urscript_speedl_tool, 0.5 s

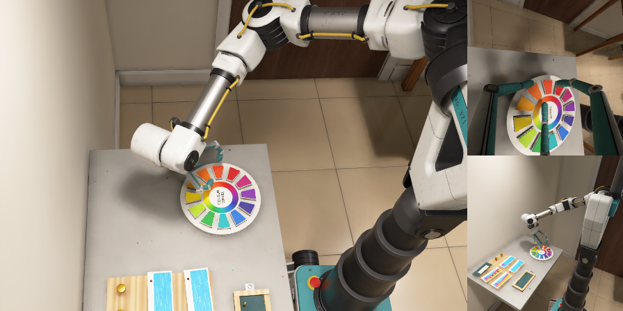R 43 1192 717, 44 84 33, 85 -26 -46, 57, tips 0 -34 200, 30 17 199, -31 17 200. Base. Camera 1251, 8 84 53, 100 -9 0

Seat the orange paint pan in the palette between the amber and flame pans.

speedl(in_tool([0.136, 0.015, -0.127, 0.50, -0.44, 0.07]), a=5)
rq_move(172)
set_thumb([0.000, 0.000, 0.000])
set_index([0.000, 0.000, 0.000])
set_middle([0.003, 0.000, -0.001])
set_base([0.000, 0.000, 0.000])
